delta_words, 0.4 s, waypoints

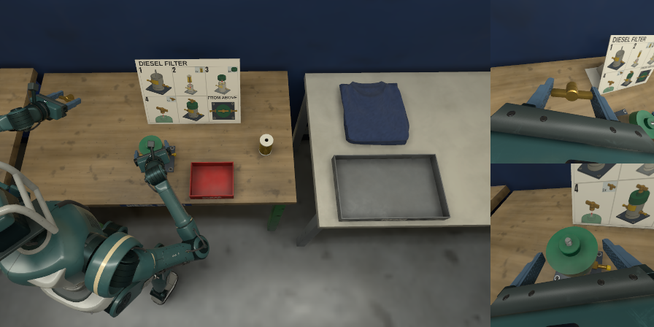R -370 1267 576, -30 58 76, 93 -1 37, 110. L -656 1117 716, 34 57 75, 91 0 -41, 68. Base. Camera 1405, 0 93 37, 100 0 0

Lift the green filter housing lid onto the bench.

R left 8 down 11 away 17 close 46 L right 0 close 10 B500500500
